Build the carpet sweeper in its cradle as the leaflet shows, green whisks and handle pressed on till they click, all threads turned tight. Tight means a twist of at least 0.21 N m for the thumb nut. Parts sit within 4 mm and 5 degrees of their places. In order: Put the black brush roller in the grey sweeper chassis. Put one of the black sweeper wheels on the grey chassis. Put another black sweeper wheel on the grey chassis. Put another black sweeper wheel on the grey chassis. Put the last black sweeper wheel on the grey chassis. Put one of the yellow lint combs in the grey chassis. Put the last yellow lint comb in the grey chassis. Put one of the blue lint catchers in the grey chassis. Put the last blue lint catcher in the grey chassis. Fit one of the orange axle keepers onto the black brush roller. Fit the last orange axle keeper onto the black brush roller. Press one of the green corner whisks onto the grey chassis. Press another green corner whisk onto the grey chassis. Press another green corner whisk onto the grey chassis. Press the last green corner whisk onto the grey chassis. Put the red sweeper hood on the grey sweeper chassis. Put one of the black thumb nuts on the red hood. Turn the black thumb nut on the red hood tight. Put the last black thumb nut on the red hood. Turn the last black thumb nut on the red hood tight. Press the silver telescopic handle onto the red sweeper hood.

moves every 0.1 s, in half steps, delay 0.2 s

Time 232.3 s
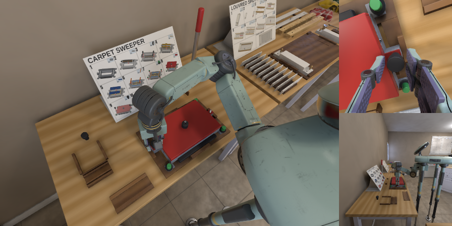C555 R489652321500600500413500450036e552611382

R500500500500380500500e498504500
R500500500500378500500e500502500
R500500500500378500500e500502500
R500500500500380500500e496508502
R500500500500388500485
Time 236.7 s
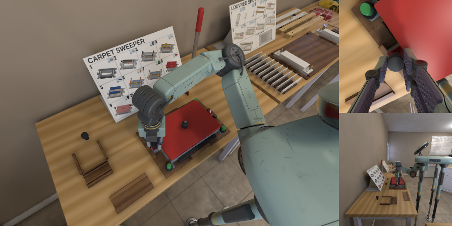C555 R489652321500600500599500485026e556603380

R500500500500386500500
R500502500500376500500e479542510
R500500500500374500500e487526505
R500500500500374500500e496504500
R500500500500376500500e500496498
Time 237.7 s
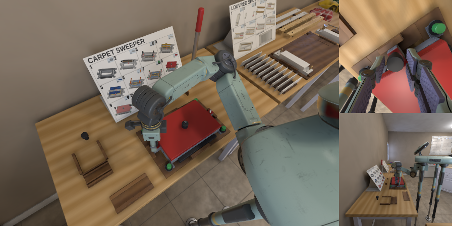C555 R489652321500600500478500597036e552611382

R500500500500374500500e498502500
R500500500500378500500e502498500
R500500500500376500500e502498500
R500500500500378500500e500502502
R500500500500374500500e502498500
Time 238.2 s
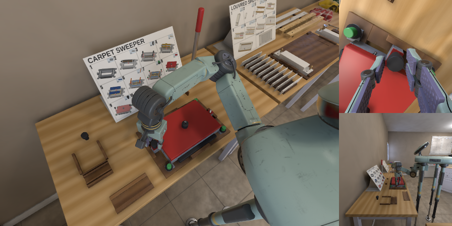C555 R489652321500600500403500524036e552611382

R500500500500372500500e500502500
R500500500500376500500e500502500
R500500500500376500500e502494498
R500500500500376500500e498500500
R500500500500376500500e498502500
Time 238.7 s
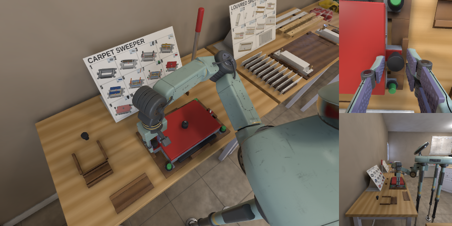C555 R489652321500600500436500423036e552611382

R500500500500374500500e498504500
R500500500500384500485e498502500
R500500500500426500500
R500500500500470500500
hold
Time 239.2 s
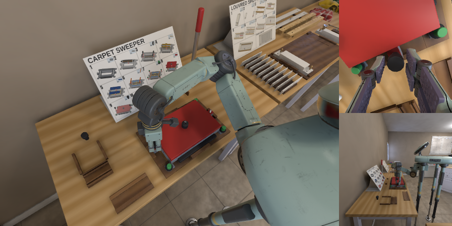C555 R489652321500600500527500404030e551612382

hold
hold
R500500500500500500493
R500500500500500500504
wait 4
R500500500500546500500
R500500500500592500500e523450488
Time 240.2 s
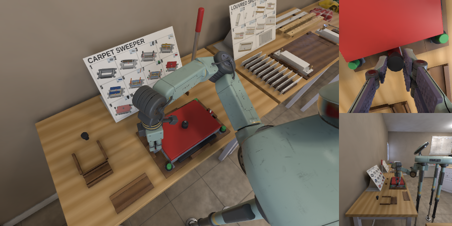C555 R489652321500600500530500405026e551613382

R500500500500612500500
R500500500500614500500e519460488
R500500500500616500500e507484495
R500500500500616500500e498500500
R500500500500616500500e496504502
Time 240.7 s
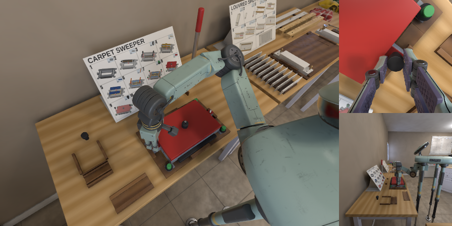C555 R489652321500600500451500413026e556603380

R500500500500616500500e500496498
R500500500500616500500e500500500
R500500500500618500500e502496498
R500500500500618500500e500498498
R500500500500616500500e500500500
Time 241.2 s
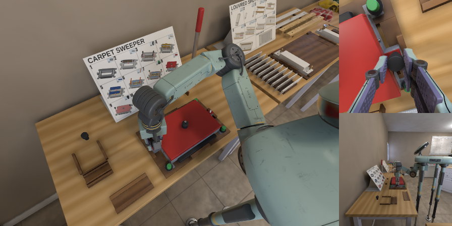C555 R489652321500600500400500497026e556603380

R500500500500614500500e498504502
R500500500500616500500e498504502
R500500500500618500500e500504502
R500500500500610500500e502496498
R500500500500590500500e502494498
